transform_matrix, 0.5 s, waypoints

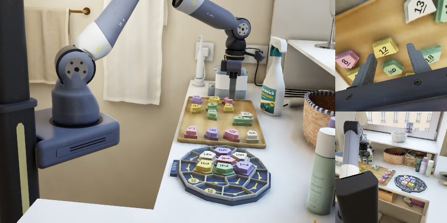R 520 -266 78, 0 -1 -100, -85 -53 0, 55. Base. Camera -629 -1000 414, 71 64 -29, 68 -74 4
matrix: 0.534 -0.845 0.002 0.520 -0.845 -0.534 -0.006 -0.266 0.006 0.002 -1.000 0.078; gripper: 0.055
base: 0.000 0.000 0.000

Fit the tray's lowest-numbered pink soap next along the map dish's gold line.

matrix: 0.642 -0.766 0.006 0.609 -0.766 -0.642 0.001 -0.196 0.003 -0.005 -1.000 0.062
